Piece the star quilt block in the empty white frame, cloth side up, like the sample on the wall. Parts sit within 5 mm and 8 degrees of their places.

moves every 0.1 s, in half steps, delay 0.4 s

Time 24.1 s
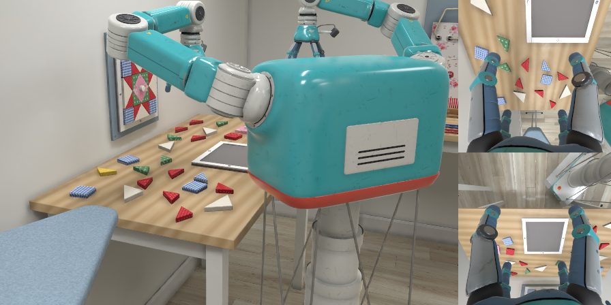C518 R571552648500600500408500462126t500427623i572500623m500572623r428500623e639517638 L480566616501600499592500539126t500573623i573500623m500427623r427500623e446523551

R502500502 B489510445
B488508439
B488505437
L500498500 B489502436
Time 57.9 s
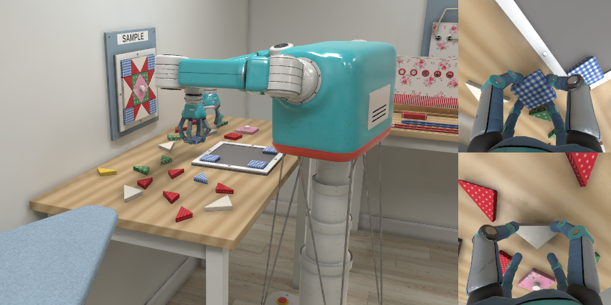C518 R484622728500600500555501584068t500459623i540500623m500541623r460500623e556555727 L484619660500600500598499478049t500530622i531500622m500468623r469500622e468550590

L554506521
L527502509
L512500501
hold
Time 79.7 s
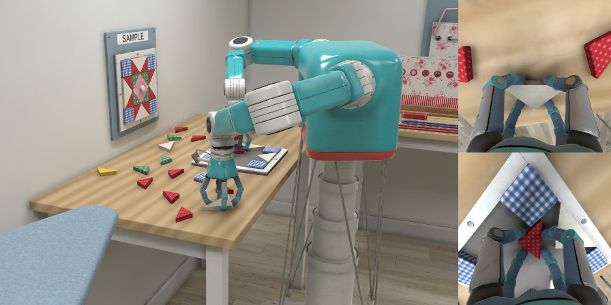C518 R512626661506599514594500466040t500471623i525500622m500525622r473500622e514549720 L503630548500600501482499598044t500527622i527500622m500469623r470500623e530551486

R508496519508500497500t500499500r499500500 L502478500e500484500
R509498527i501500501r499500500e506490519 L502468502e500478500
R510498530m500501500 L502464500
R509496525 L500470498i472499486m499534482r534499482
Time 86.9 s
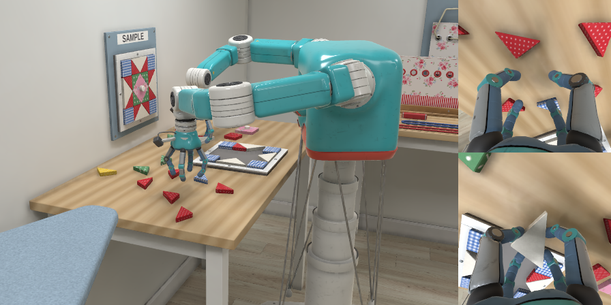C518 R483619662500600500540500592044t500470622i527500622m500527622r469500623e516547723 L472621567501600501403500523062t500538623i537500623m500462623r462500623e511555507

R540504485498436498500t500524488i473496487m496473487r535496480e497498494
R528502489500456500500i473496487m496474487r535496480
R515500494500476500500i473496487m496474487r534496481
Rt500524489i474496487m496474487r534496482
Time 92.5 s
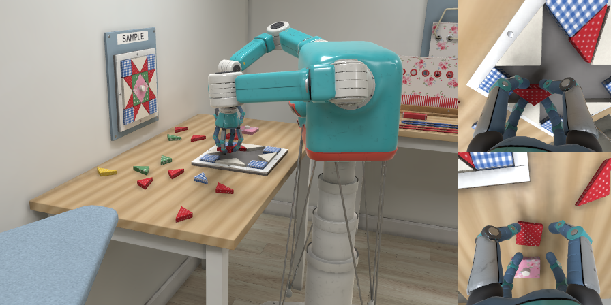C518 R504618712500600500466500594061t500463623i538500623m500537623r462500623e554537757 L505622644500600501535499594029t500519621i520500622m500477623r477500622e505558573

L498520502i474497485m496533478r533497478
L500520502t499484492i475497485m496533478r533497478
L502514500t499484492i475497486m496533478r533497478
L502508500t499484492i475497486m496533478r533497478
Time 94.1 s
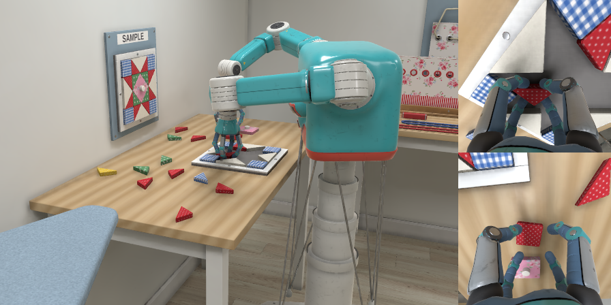C518 R504618712500600500466500594045t500470622i529500622m500529621r470500622e554537757 L504628645498600500535500594033t500521622i522500622m500475623r475500623e506561574

L506488501512500532500t500505501m500497500
L508488499512500536500m500499500
L506488501514500536500
L496492503509500523500i501500500
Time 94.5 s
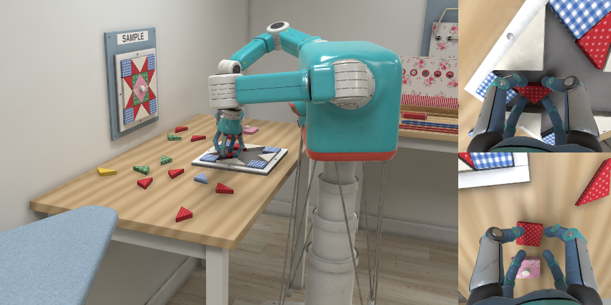C518 R504618712500600500466500594052t500467623i532500623m500532623r468500623e554537757 L504626645483598506535500594043t500528622i528500623m500471623r471500623e505558571

L483496504
L475498507500500502500t500501500
L473498509
L477496507
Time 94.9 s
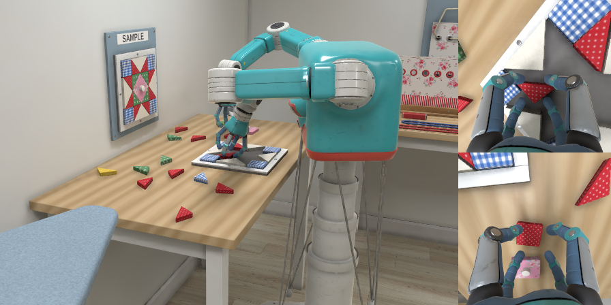C518 R504618712500600500466500594053t500466623i533500623m500533623r467500623e554537757 L504624645461591515535500594047t500530623i530500623m500470623r470500623e504555571

L481496506
L487498504
L494498503
R500496496 L500490500499500496500
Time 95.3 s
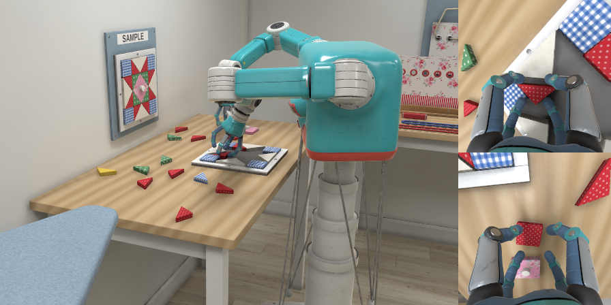C518 R504618712500600500466500594053t500466623i533500623m500533623r467500623e554537757 L498624647459590515535500594048t500531623i530500623m500470623r470500623e504555572

R497496492 L504482499497500492500
R491494475 L501478492492500481500
R485492456 L498480484488502470500
R479490439e451502476 L491482461486504466500
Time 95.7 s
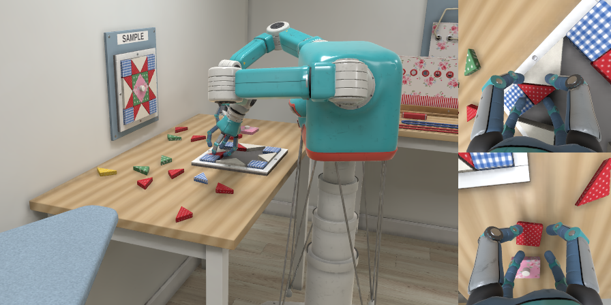C518 R504618712500600500466500594053t500466623i533500623m500533623r467500623e554537757 L496624647460591514535500594048t500531623i530500623m500470623r470500623e504555572

R476488431 L486486432486508466500
R475488424 L484488405488512468500
R475490424 L482490389489516472500
R475492424 L481490381492516483500
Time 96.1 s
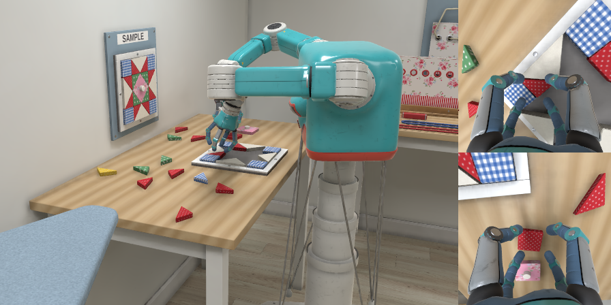C518 R501617703500600500466500594053t500466623i533500623m500533623r467500623e547538753 L496620643479598507536501593048t500531623i530500623m500470623r470500623e503553568

R475492424 L483490381497516494500
R473494424 L485492379498516498500
R475494426e447502439 L485492379498516500500
R475496426e451502439 L483494379500516500500
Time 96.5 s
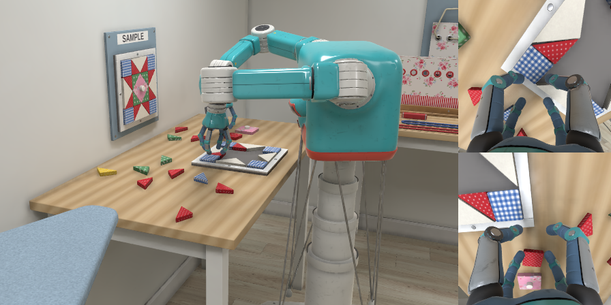C518 R495615686500600500466500594053t500466623i533500623m500533623r467500623e533540744 L492618619499600500546500589048t500531623i530500623m500470623r470500623e500552548

R475496424 L483496381500516500500
R475498424 L485500381498516500500
R475500426 L485504381498514500500
R475500426 L483504381500514500500
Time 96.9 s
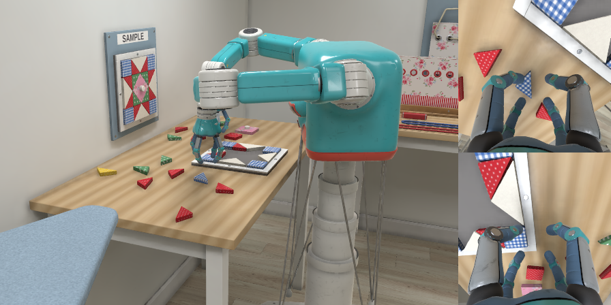C518 R488615670500600500466500594053t500466623i533500623m500533623r467500623e521542731 L488617592500600500557500582048t500531623i530500623m500470623r470500623e504550523

R475502424 L483506379500516500500
R475502424 L485510379500516500500
R473504424 L485512381500516502500
R473504424 L485512393498514502500
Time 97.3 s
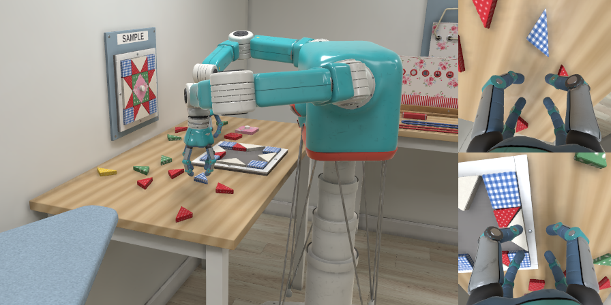C518 R483615655500600500466500594053t500466623i533500623m500533623r467500623e513544716 L484618569500600500565500576048t500531623i530500623m500470623r470500623e514548502

R475504424 L487510408498512500500
R475506426 L492506438500510500500
R475508426500502500500 L496502467
R475510424 L499500488
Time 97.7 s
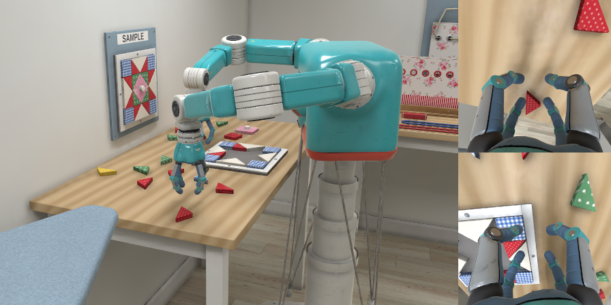C518 R477617638500600500466500594053t500466623i533500623m500533623r467500623e507547699 L481621543499600500573500568048t500531623i530500623m500470623r470500623e527546488

R473510424500500502500
R476510433
R481508443
R487504462
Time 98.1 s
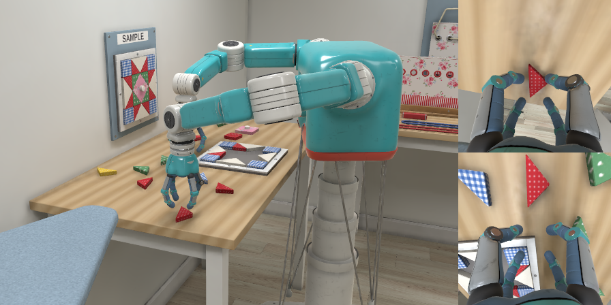C518 R470619619501600500467500594053t500466623i533500623m500533623r467500623e506551680 L479623531499600500577500564048t500531623i530500623m500470623r470500623e530546485

R492502481
R497500494
hold
R502496500
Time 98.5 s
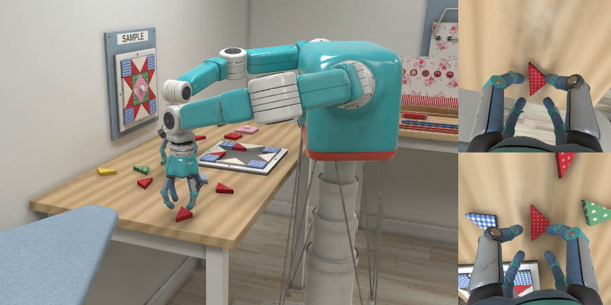C518 R466621607500600500467500594053t500466623i533500623m500533623r467500623e510555663 L479623531499600500577500564048t500531623i530500623m500470623r470500623e530546485

hold
R502498500
R498508502
R494522503
R496528501
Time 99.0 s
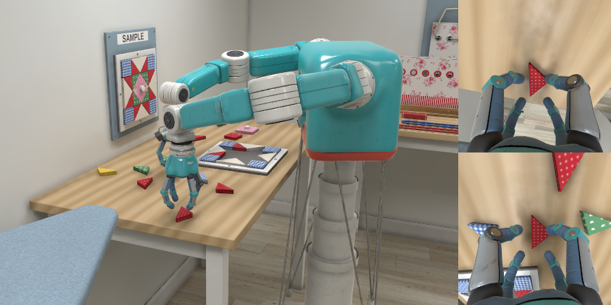C518 R465622606500600500467500594053t500466623i533500623m500533623r467500623e510555661 L479623531499600500577500564048t500531623i530500623m500470623r470500623e530546485

R498528500
R500520500
R502512500
R502504500
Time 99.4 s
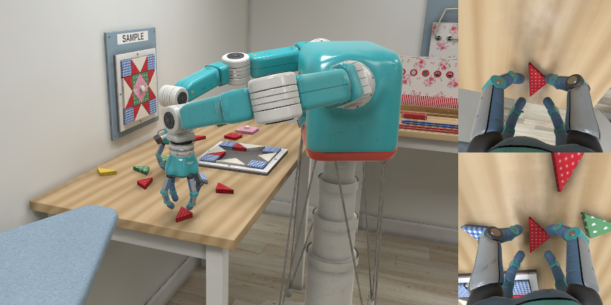C518 R464627606500600500467500594053t500466623i533500623m500533623r467500623e511558659 L479623531499600500577500564048t500531623i530500623m500470623r470500623e530546485

hold
hold
R502496500t500507500i494500500m500493500r506500500
Rt500512500i488500500m500488500r512500500
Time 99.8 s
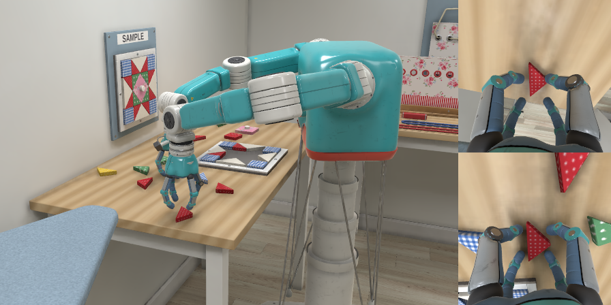C518 R464630606500600500467500594053t500466623i533500623m500533623r467500623e512560658 L479622531499600500577500564048t500531623i530500623m500470623r470500623e530546485

Rt500513500i488500500m500488500r512500500
Rt500503499i496500499m500496499r504500499
Rt500510496i485500494m500485494r514500494
R502496500t500518490i474500485m500473485r525500486
Rt500524487i467500480m500467479r531500481
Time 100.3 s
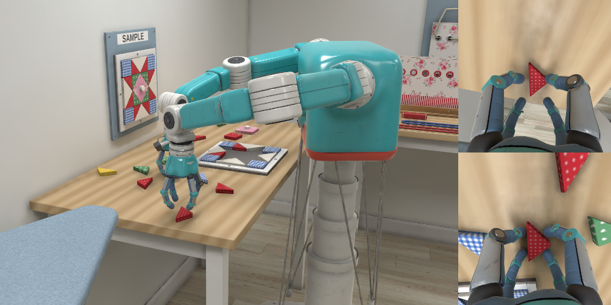C518 R464630606500600500467500594035t500476624i525500623m500525623r475500623e512560658 L479623531499600500577500564048t500531623i530500623m500470623r470500623e530546485

Rt500521488i467500480m500466479r528500483
Rt500518489i467500479m500465478r526500484
R500494500m500466479r525500485
R500486500t500518490m501466479r525501485
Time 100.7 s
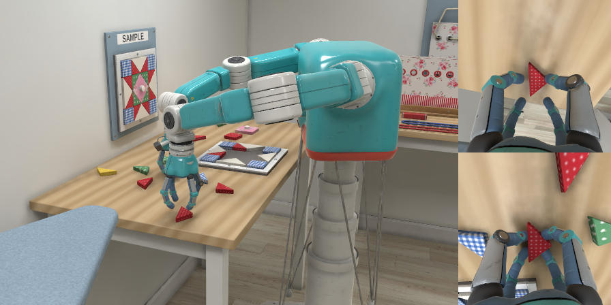C518 R464629606500600500467500594029t500482621i523500622m500524623r481500621e512560658 L479623531499600500577500564048t500531623i530500623m500470623r470500623e530546485

R504476500i467501479m501466479r525501485
R507466505500502500500
R515462512500508500500i467501479m501466479r525501485
R535466529500518500500i467501479m501466479r525501485
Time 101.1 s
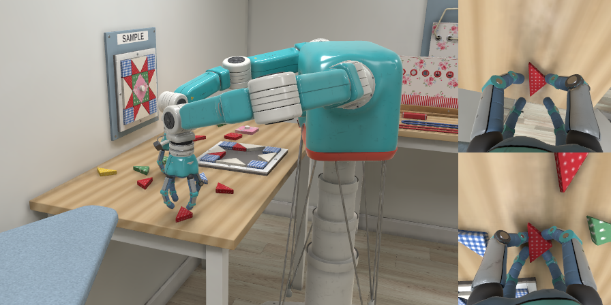C518 R464628606500600500467500594029t500482621i523500622m500524623r482500621e512560658 L479623531499600500577500564048t500531623i530500623m500470623r470500623e530546485

R555472545500528500500i467502479m502466479r525502485
R573480561500536500500i467502479m502466479r524502485
R588486569500544498500i467502479m502466478r524502485
R594492574500548498500i467502479m502466478r524502485
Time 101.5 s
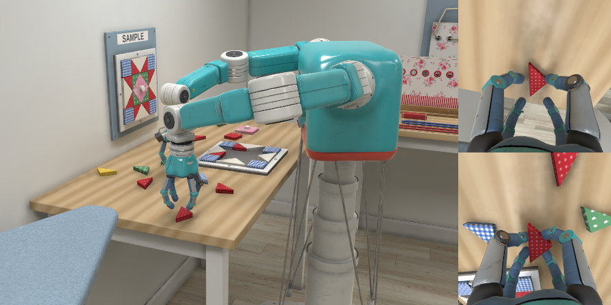C518 R469621611500600500476500597029t500482621i523500622m500524623r482500621e508554668 L479623531499600500577500564048t500531623i530500623m500470623r470500623e530546485

R594496574502548498500i467502479m502466478r524503485
R594502574502546498500t500517490i467503479m503466478r524503485
R592506572500546498500i467503479m503466478r524503485
R585508565500542498500i467503479m503466478r524503486
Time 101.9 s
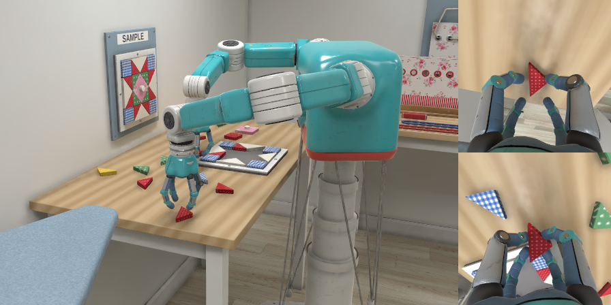C518 R487618626499600500510500600029t500482621i523500622m500524623r482500621e506548691 L479623531499600500577500564048t500531623i530500623m500470623r470500623e530546485

R572510555500536500500i467503479m503466478r524503486e516492550
R546506536500524500500i467503478m503466478r524503486e512496534
R524502517500512498500i466503478m503466478r524503486
R509500507i466503478m503466478r524504486
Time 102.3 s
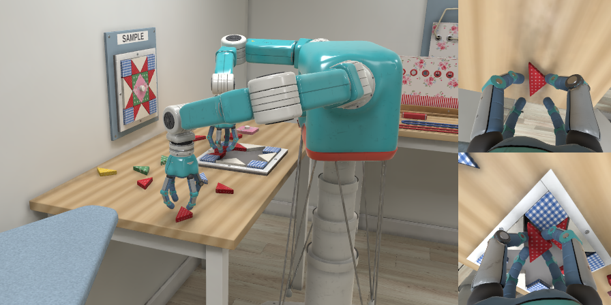C518 R506621641500600500541500591029t500482621i523500622m500524623r481500621e510546709 L479622531499600500577500564048t500531623i530500623m500470623r470500623e530546485

Rt501517491i467503479m503466478r524504487
R502496500502500500500t501517491i467503479m503465478r523504487
Ri467504478m504465477r523504486
R502498498t501517491i466504478m504465477r523504486
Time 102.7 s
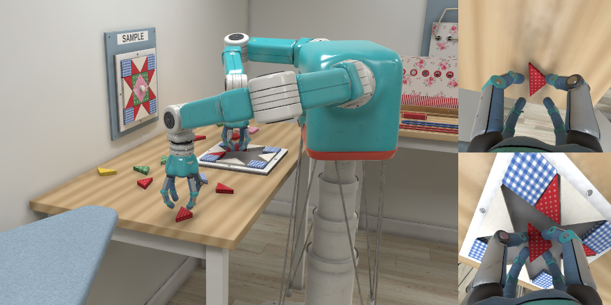C518 R511622645500600500549500587029t500482621i523500622m500524623r481500621e512546714 L479622531499600500577500564048t500531623i530500623m500470623r470500623e530546485

Rt501517491i466504478m504465477r523504486 L502498498t500503500i503500500m500497500r496500500
R500508496500502500500i467504478m504465477r523504486 L502510498
R501518494498504500500t501517491i467504479m504465478r523504487 L502524500500500498500r497500500
R500522496t501516491i467504478m504465477r523504487 L502530502
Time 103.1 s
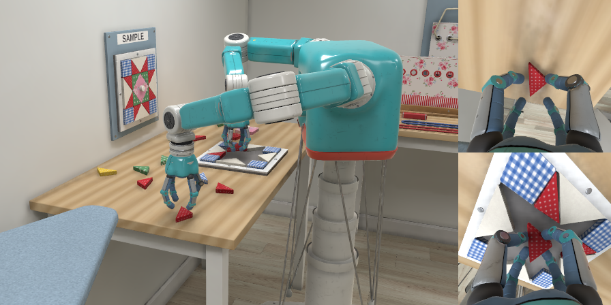C518 R511621645500600501549499587029t500481621i523500622m500524623r481500621e512546713 L479623531499600500577500564048t500531623i530500623m500470623r470500623e530546485

R500520498t501516491i466504478m504465477r522505487 L502530500
R502514500t501516491i466504478m504465477r522505487 L502520500
R502506500t501516491i467504478m504465477r522505487 L502510500
R502502500500500502500t501516491i467504478m504465477r522505487 L502504500
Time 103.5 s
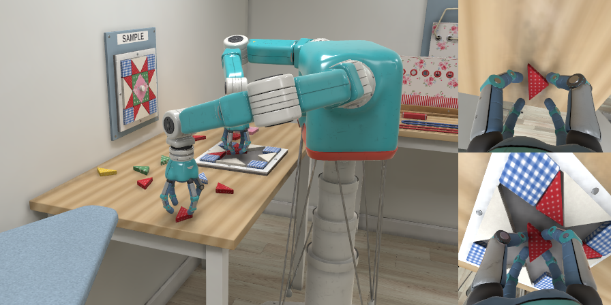C518 R511626644500600500551500586029t500481621i523500622m500524623r481500621e511548713 L479628531501600500577499564053t500534623i533500623m500467623r466500623e529549486

Rt501516491i467504478m504465477r522505487
Rt501516491i467504478m505465476r522505487
Rt501516492i467505479m505465477r522505488
R500496500t501513494i472502484m502471483r518502491 Lt500498500i497500500m500503500r503500500
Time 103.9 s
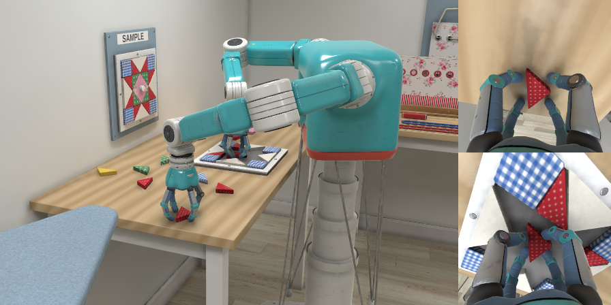C518 R511628644500600500551500586029t500481621i523500622m500524623r481500621e511550712 L479630531500600500577500564053t500534623i533500623m500467623r466500623e529550486

Rt500505498i488502495m502488495r507502497 L502498500t500489500i489500500m500511500r511500500
Rt500499500i501500500m500501500r499500500 L502496500i488500500m500511500
R502496500496500503500t500498500i502500500m500502500r498500500 Lt500489500i488500500m500511500r512500500
R502492500491500505500t500497500i502500500m500502500r497500500 Lt500496499i492500498m500508498r508500498
R504490502485500508500t500496500i503500500m500503500r496500500 Lt500489495i483500492m500517492r517500492
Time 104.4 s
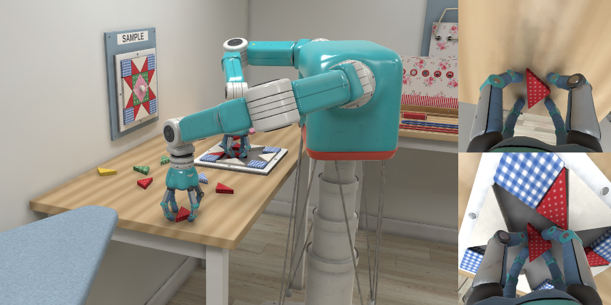C518 R511628644500600500551501586030t500481622i523500622m500524623r481500621e511550712 L479630531500600500577500564048t500531623i531500623m500469623r468500623e529550486

R504490502478498511500t500492500i506500500m500505500r491500501 Lt500481490i474500485m500526485r527500485
R508490503474498515500t500493501m500504500 Lt500479489i473500484m500527484r528500483
R510488503470500516500i503500501m500502500 Lt500479489r529500483
R512488501466500518500t500497501 Lt500479488r530500482
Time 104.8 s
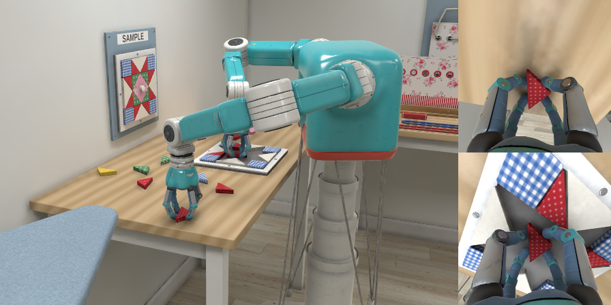C518 R511626644495599491550511586038t500477622i527500622m500528623r477500622e513550716 L479630531500600500577500564031t500523623i521500622m500479622r477500623e529550486

R510488501468498518500r498500501
R499492494480498512500 L502486500t500478488i474501484r531501481
R484496484e496504498 L502476500i474501484m499526485r531501481
R475498477498500502500e483494476 L500470498t500478487i473501483m499527484r532501480e504480500
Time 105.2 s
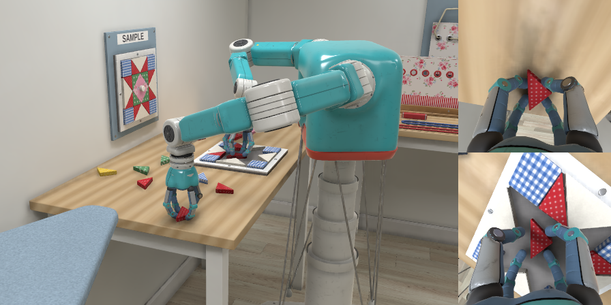C518 R512624644482593468546537581047t500470623i531500623m500531623r471500623e520553729 L479630531500600500577500564029t500523622i520500622m500480621r477500622e529550486

R471498474e481496471 L500466498i473501483m499527484r532501480
R469498474500500500500 L502470500i473501484m499526484r532501480
R471498474 L502482500i474501484m499526484r532501480
R476496479 L501488504i474502484m499526484r532502480
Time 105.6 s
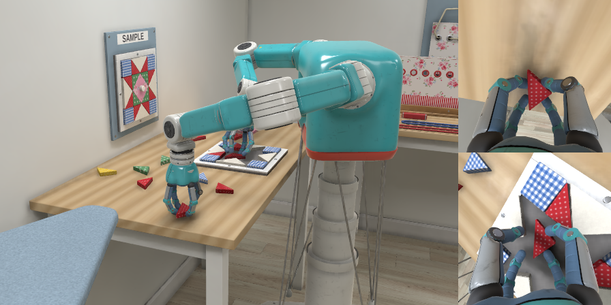C518 R509624641479590462544543579048t500470623i531500623m500531623r469500623e521555730 L479627531500600500577500564029t500523622i520500621m500480621r477500622e530548486

R482498484 L504492515500498500500i474502484m499526484r532502480
R489498489 L511490540500492500500i474502484m499526484r532502480
R495496493 L518486563500488500500i474502484m498526484r532502480
R500490500504500499500 L524484584500484500500i474502484m498526484r532502480
